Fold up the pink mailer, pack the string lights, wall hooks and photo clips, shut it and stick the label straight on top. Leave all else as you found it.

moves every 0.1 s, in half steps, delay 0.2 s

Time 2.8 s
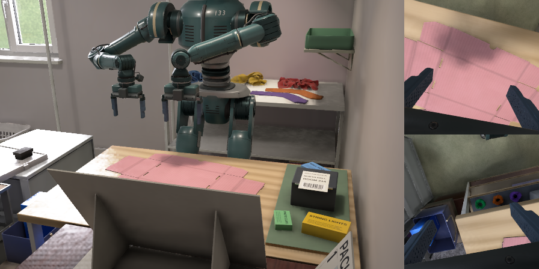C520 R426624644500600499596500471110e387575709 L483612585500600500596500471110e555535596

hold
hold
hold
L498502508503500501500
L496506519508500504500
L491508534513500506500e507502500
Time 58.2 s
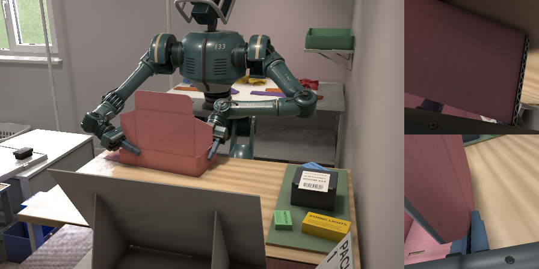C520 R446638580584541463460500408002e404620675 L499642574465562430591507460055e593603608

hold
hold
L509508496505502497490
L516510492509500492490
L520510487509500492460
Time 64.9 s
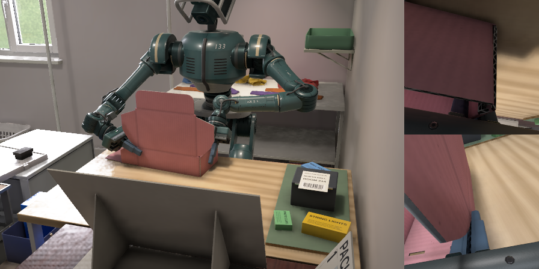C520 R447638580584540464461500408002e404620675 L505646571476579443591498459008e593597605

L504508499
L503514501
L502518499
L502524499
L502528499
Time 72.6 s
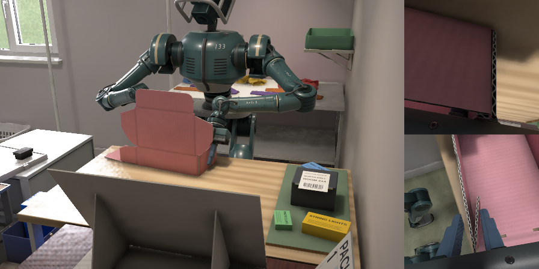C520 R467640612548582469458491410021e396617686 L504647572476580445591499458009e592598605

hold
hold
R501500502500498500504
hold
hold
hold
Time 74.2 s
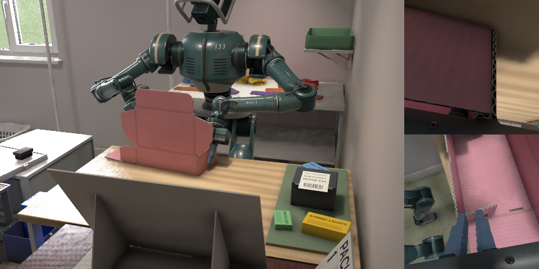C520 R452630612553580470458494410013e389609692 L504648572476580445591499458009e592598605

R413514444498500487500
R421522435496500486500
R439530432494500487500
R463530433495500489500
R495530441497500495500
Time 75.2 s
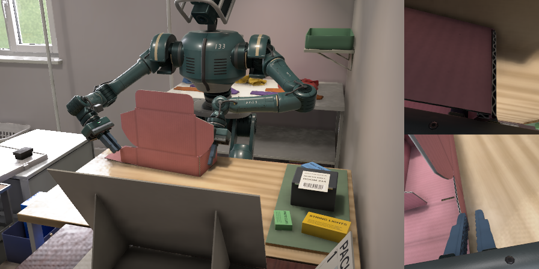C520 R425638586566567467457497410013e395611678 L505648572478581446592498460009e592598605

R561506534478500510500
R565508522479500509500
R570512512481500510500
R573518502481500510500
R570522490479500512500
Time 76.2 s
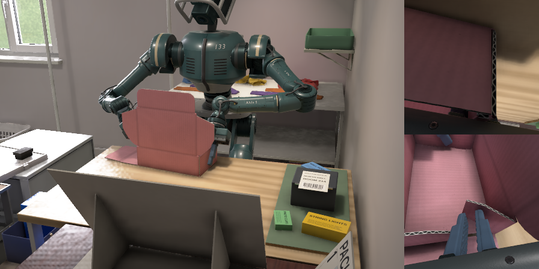C520 R453640590554561442462456419013e398621692 L505648572477580445591498459009e592598605

R496490508503500498500
R491470542525500491500
R478448558536502489500
R461436554537506495500
R440448551534508504500
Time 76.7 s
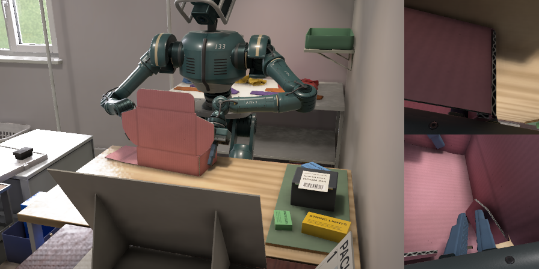C520 R454638587552558438464449422013e399622690 L505648572476580445591498459009e592598605

R424472555534508511500
R433494547525506510500
R463500524
R490504507506500501500
R500502500
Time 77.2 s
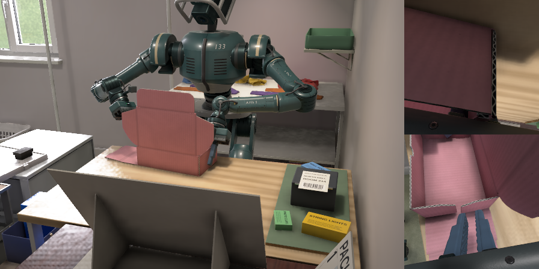C520 R440628601547575453459472413013e389609694 L505648572476580445591498458009e592598605

R502500499500500500500
hold
R477506508506500498500 L496504498498500504500
R435514528518500495500e488484525 L499504498500500507500
R403520542529500493500e483476533 L499502498500500512500
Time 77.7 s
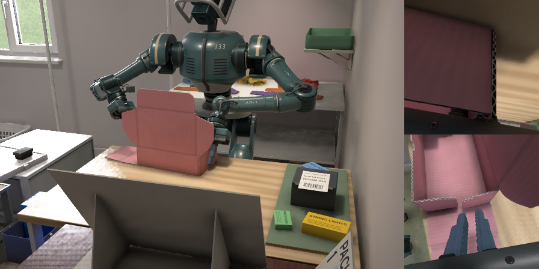C520 R439628602547576455459474413013e388608695 L505648572476580445591498458009e592598605

R395522548532500491500 L499502498502500513500
R406530543527500494500 L499504498504498514500
R420548536517500496500 L499504498504498514500
R454562521505500489500 L499502498502500511500
R494564502493500478500 L499502498500500507500
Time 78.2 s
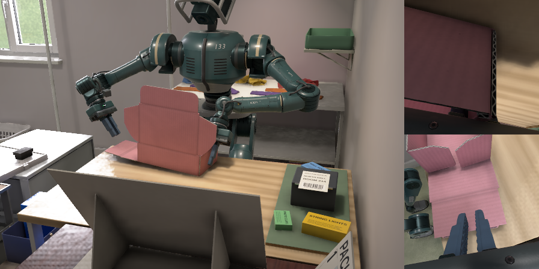C520 R417633612551581472458495410013e385603701 L505648572470580448591506458009e596598607

R532552484485500467500
R559528473479500457500
R556508475482500462500
R527500487492500481500
R507498496
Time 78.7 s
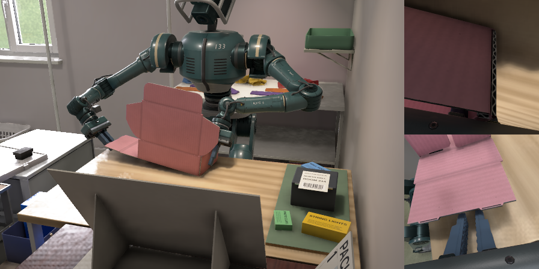C520 R419647611571562466458499409013e390613704 L505648572467580449590511458009e598598607

R502500499500500500500
hold
hold
R520486508478490507540
R539472515457478514540
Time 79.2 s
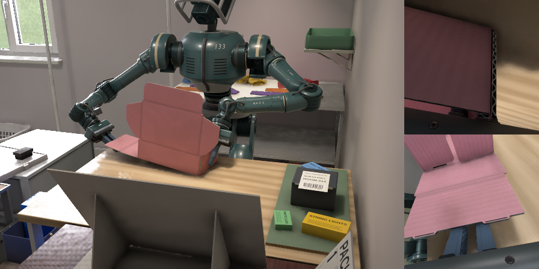C520 R421647610574558465458499409013e391614704 L505648572467579449590511458009e598598607

R543468515446470519537
R537472505441466520500
R530478495438462522500
R526482488433460522500
R525488484432460523500
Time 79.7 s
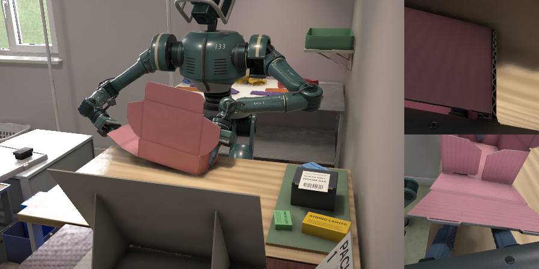C520 R430640612575553459482457412050e391614710 L505647572466579449590512458009e598598608

R528494481434460524500
R532498476434460527500
R536500474435460528500 L499504498497496499500
R540500476444466527500 L498504497497496495500
R539498479460474524500 L498506497495494492500
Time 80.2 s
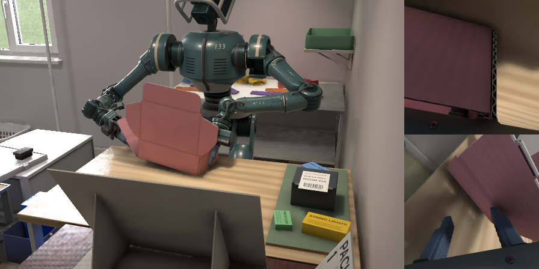C520 R436637607578545456523414454055e396621706 L505647572467579449590510457009e598598608

R532490484479484519500 L499506496492494488500
R527482487494492516500 L501506497491494487500
R531478485505498518500
R537478483511500524500 L499504498495498496500
R538486482514502532500
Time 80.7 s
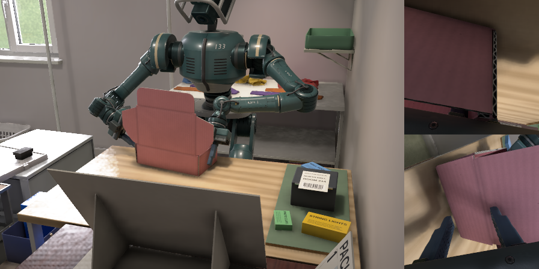C520 R444634602577549458545413480055e399623700 L504648572475580445591500458009e593598606

R538496485513504537500e501484440
R529508486509508542500e505488446
R521516488505514547500
R511520491500516548500
R507520493496516545500
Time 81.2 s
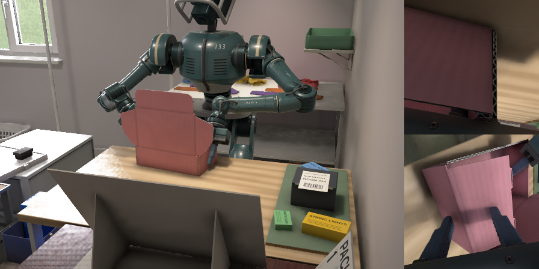C520 R452633598555574461569434470055e397619687 L505648572476580445591498459009e592598605

R503520493494516542500
R501520494493514540500
R500520493492512543500
R500520493491510544500
R499518496488508544500
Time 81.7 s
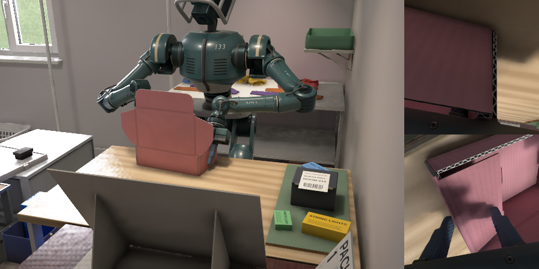C520 R454638596512587452585466461055e401617676 L505648572476580445591498459009e592598605

R499520496490506543500
R499524498492504543500e514484462
R499522498493502540500e506470458
R497514499495502525500e501478473
R497506499
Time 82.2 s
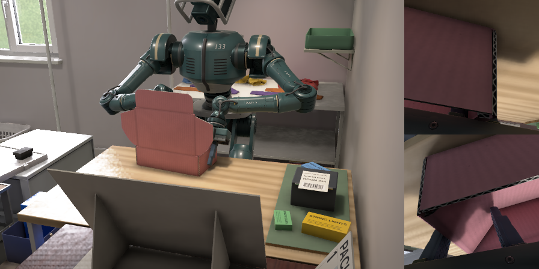C520 R454642596480581445591494458055e405616668 L504648572476580445591498459009e592598605

hold
hold
R492504503501500502460
R484508505501500504460e484486505
R479510509501500504460e480480506
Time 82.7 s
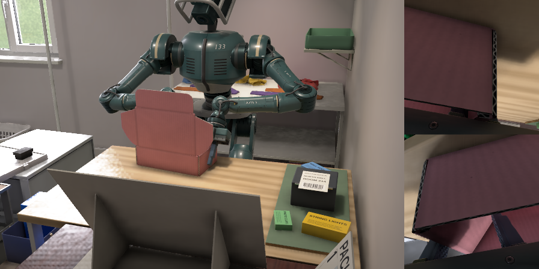C520 R454643596474578444591500457055e405613665 L504648572476580445591498459009e592598605

R479506509501500502460e480480506
R481506508501500502464e483484507
R481506508502500503500e484484505
R481508508e492488503
hold
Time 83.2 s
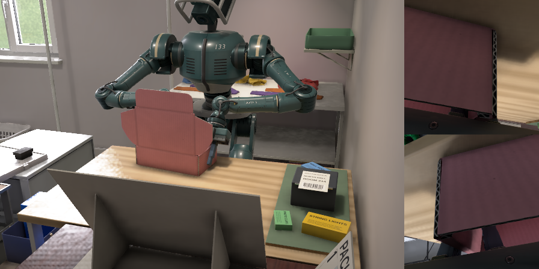C520 R451644597474578443591500458023e401610666 L504648572476580445591499458009e592598605

R488508503504502509500 L504504495
R488508503
hold
hold
hold
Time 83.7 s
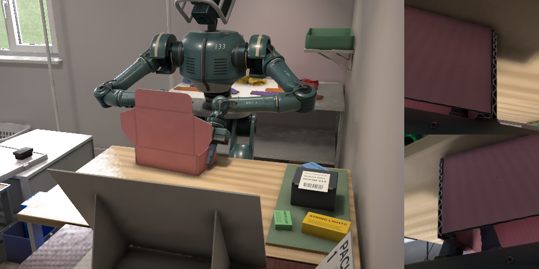C520 R450644598475578443591499458021e399608667 L504648573475580445591499458009e592598605

hold
hold
R484504505504502509508
R478502507
R477500508
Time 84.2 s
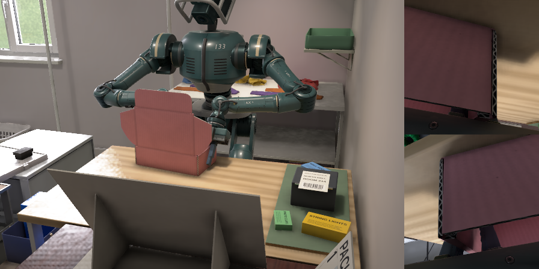C520 R450644598474578443591499458020e399608667 L504648573475580446591499458009e592598605

R474496508
R472496509
R472496509
R473498506
hold
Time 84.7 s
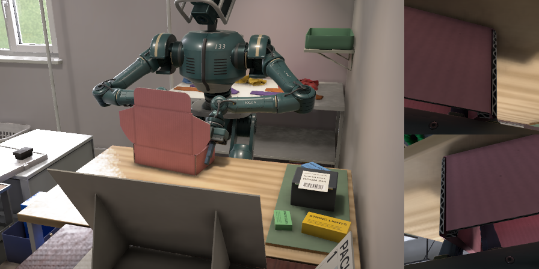C520 R448643599474578442591500459021e398607669 L502647574474580446590501457009e591599605

hold
hold
R486504500503506508510
R495506496504506507509
R507508493
R514508493507502503500e514494474
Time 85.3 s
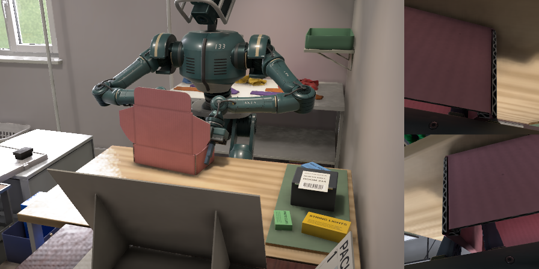C520 R447643599473578443591501458031e398607669 L502647573474580445591500458009e591599605

R513514494513500498500e507482474
R508518495517500493500
R505514497513500494500
hold
hold
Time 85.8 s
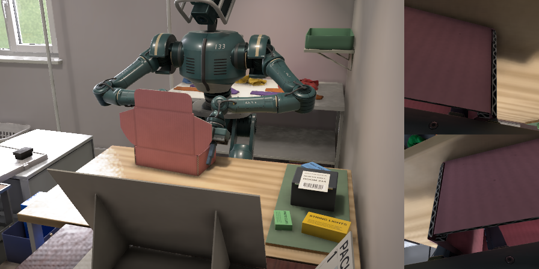C520 R450647597474583451590503457030e400605664 L504647573476580445591499459009e592598605

hold
R500500500
hold
R498500501500500500470
R494500502
R491498504
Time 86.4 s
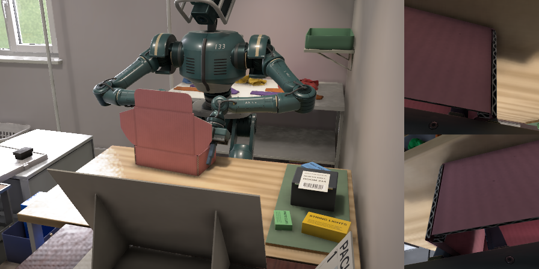C520 R450647598475584452591503458030e400605664 L504647573476580445591499459009e592598605

R486502504502502503500
R486504504
hold
hold
hold
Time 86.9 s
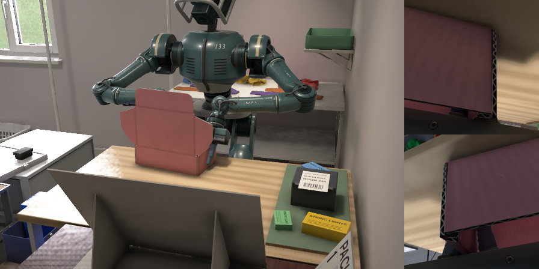C520 R449646598478584451591500458014e398605666 L504648573475580445591500459009e592598605

hold
R491502501494500509506 L510500493495500496510
R487502502486500512500 L516498492494500494506
R489506502488500510500 L516506492
R493514500 L511514495
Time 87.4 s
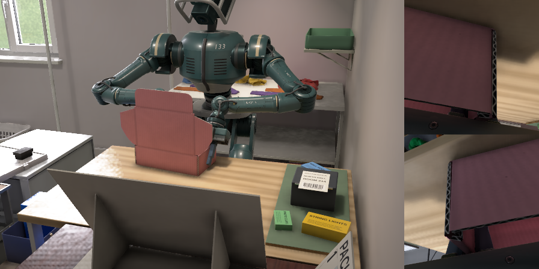C520 R448646598475582448591502458015e398605667 L504647572477580444591498459017e592598605

R494522502 L512522492
R494528502 L513530494
R493532504 L513534494
R493536504 L514538496
R493536504 L514540496
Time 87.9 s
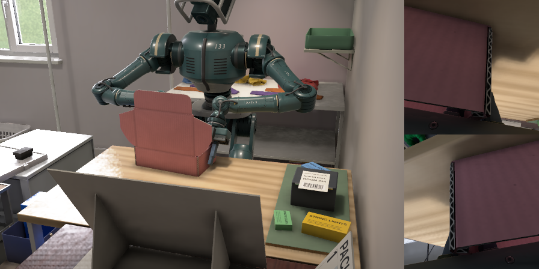C520 R448647598474579445591502459015e398605667 L504647572476579444591498458015e592598605

hold
hold
hold
R499494510496502505540 L508522497497498499485e504502502
R505454516495502503540 L502510499498498501500
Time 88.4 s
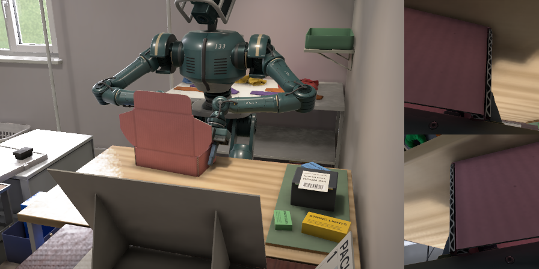C520 R448647598474580446591501459015e398605667 L504648572476580445591498458015e592598605

R511422517490502499540 L503506498
R510410515492504491540e487462492
R492432517498520468532e469458518
R474454519500536442500e454468554
R467472519503544428500e453486578
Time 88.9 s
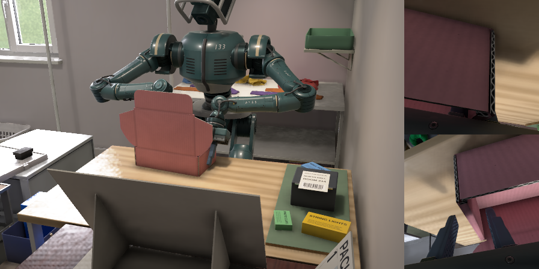C520 R449635602475580445590498457047e396601665 L504648573477581446591499459009e592598605

R467480515507548426500
R466484506515550425500
R466488499522550424500
R463490491528550419500
R462492486533550419500
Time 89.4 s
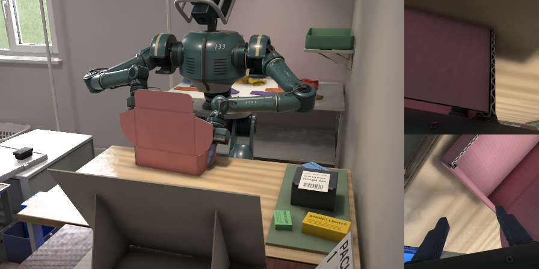C520 R441626606511588454545454423070e384595686 L504648573477581446591499459009e592598605

R462492479536550416500
R461490473538550415500
R461488463533544426500
R462488453523532440500
R463490436510518460500
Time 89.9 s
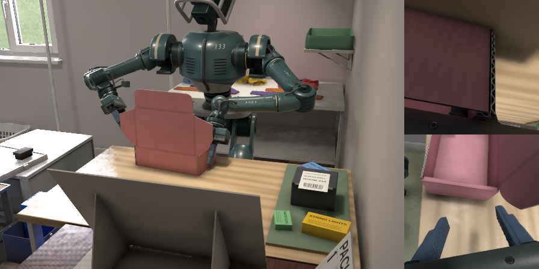C520 R430623601557574464474474407070e384597693 L504648573477581446591499459009e592598605

R464492423500508478500
R475490414497502488500
R487494415501500490500
R518498429511500491500
R544500454521500491500
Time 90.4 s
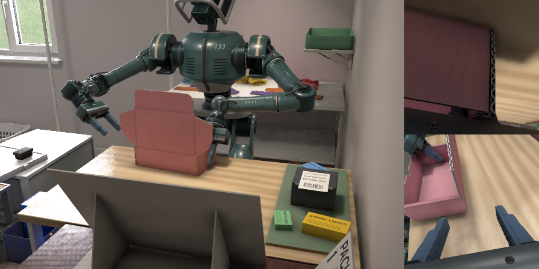C520 R421620585571558460458490410070e388601681 L504648573477581446591499459009e592598605

R550500496517500493500
R541500530
R541502545
R550500539 L504508495
R556502520
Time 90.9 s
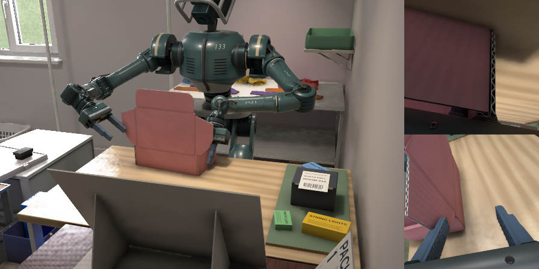C520 R430620580575557466458502409069e392602673 L504648573476580446591499458009e592598605

R562502500
R561502479
R554500469
R535500477
R514502488
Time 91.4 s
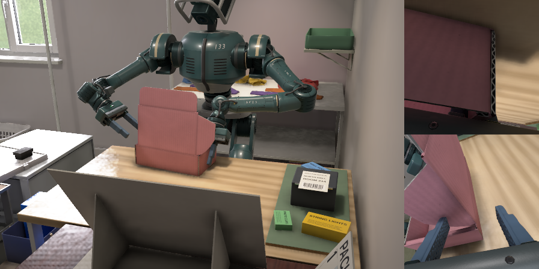C520 R443620582575557467458502409070e393604673 L504648573476581446591500459009e592598605

R501502494500502500500
R501500497
hold
R501500497500500500460
R505502497500500500460
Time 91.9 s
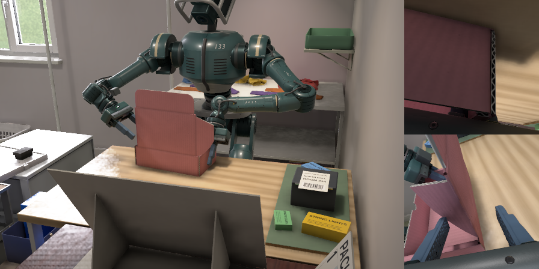C520 R447620579575557467458502409070e395604670 L504648573477581446592499460009e592598605

R511502498500500500460
R511502498500502500460
R511500498500502500460
R511500498501500502467
R512502497
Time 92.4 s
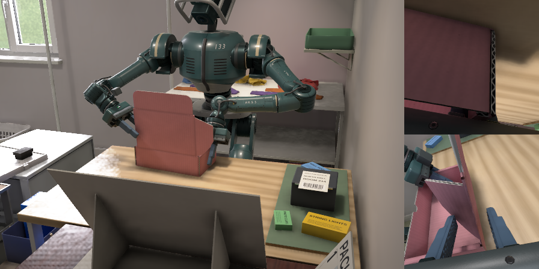C520 R449620579575557467458502409040e395604670 L504648573478581446592499460009e591598605

R512502497500500500500
R511502498 L501508497496504501500
R509502499
hold
R509504499502502499497
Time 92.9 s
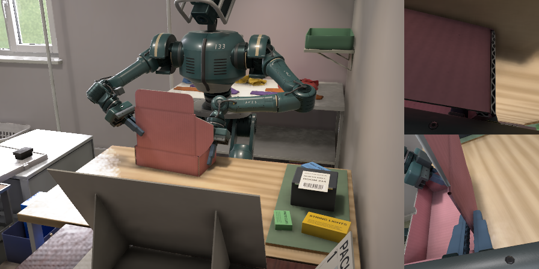C520 R451619579575557467458502409007e396604669 L504648573477581446591499459009e592598605

hold
hold
hold
L502506496
hold
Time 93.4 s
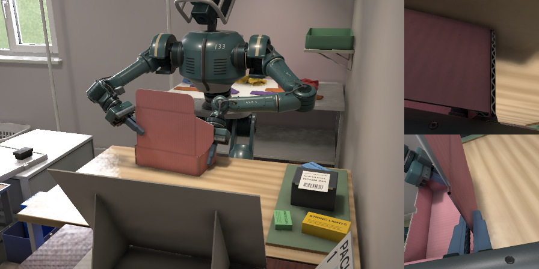C520 R451619579575558467459501409006e396604669 L504648573476581447591499459009e592598605

hold
R502500499500500500500
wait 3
R500500500500500500500
hold
R501500497500502500507
R501502497
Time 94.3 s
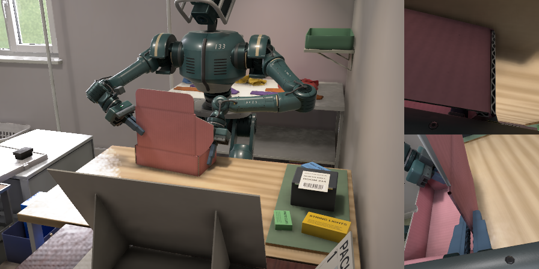C520 R451619579575558469461501408006e396604668 L504648573476581446591499459009e592598605

hold
R500502500500500500540
R500500500500500500540
R499500498500500500535
hold
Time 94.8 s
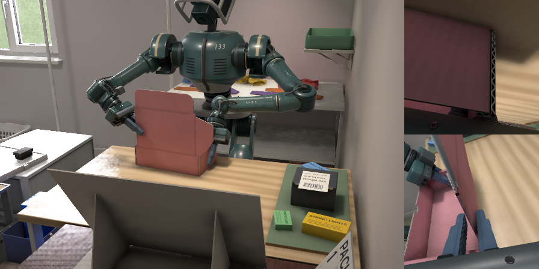C520 R451619579575558468461501408020e396604668 L504648573477581446591499459009e592598605

hold
hold
hold
hold
R492496503502506499500
R479486512502508499500
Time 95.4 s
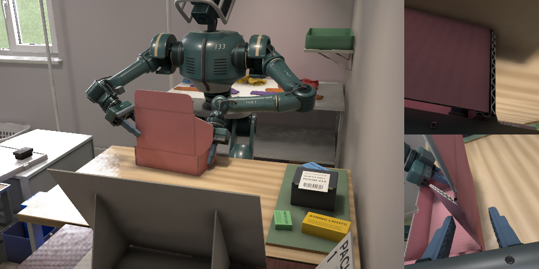C520 R451619579575558468461501408050e396604668 L504648573477581446591499459009e592598605

R464476521
R456472524
R455472530498500501500
R460478541499500503500
R472490559502500506500
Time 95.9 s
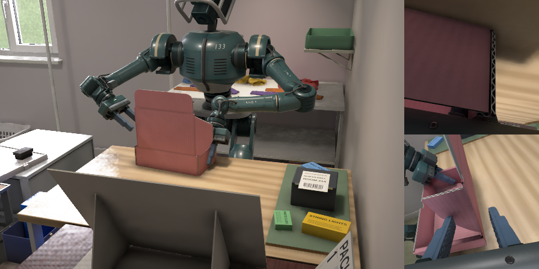C520 R443614583574557466457501409050e392602673 L504648573477581446591499459009e592598605

R485504579505498511500
R508518585506498513500
R534530581504500509500
R553540573502500506500
R560542566501500504500
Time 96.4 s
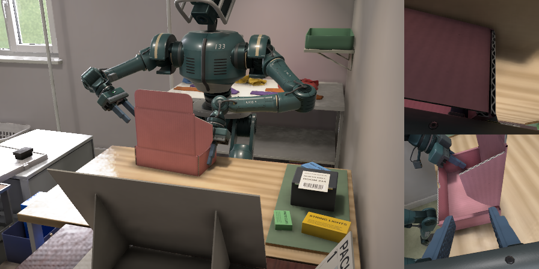C520 R440614602569564467458500409050e385598688 L504648573476581446591499459009e592598605

R561544556
R560544540501498502500
R555546519501498502500
R553546496
R539538486
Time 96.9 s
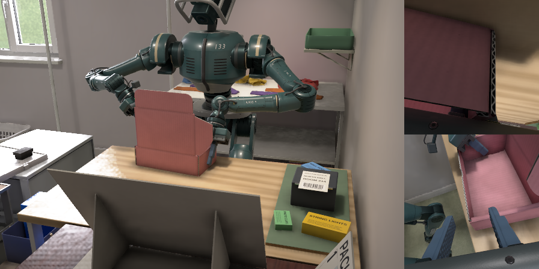C520 R456625616567566468458498409050e383598700 L504648573476581446591499459009e592598605

R519520490
hold
hold
hold
R517522489500500500460
R533540481500500500460
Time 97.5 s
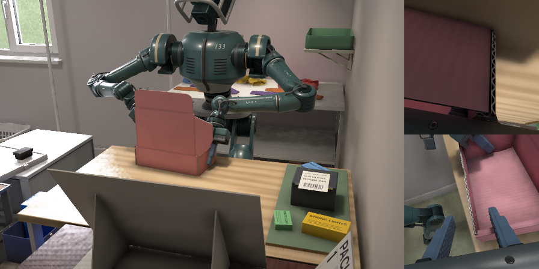C520 R462631614567567468458498409050e386604696 L504648573476581446591499459009e592598605

R526532485500500500460
R508514495501500502462
R500502500
R500500500500500500500
hold
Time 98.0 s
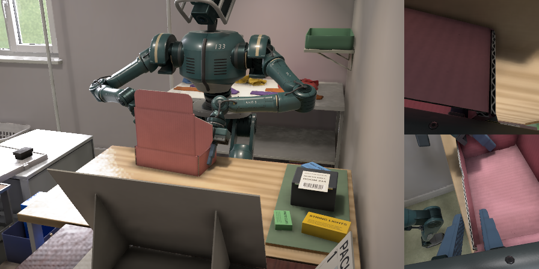C520 R467637612567567468458499409020e389608692 L504648573476581446591499459009e592598605

hold
hold
L500500500500500500500
hold
hold
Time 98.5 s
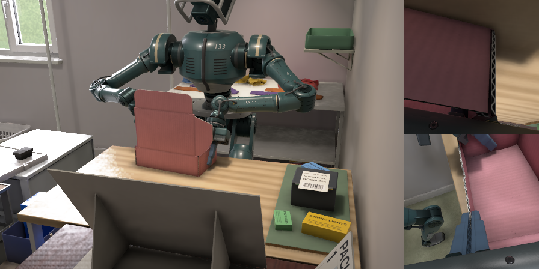C520 R467637612567567468459498409002e389608692 L504648573477581446591499459009e592598605

hold
L500500500500500500527
hold
hold
hold
hold
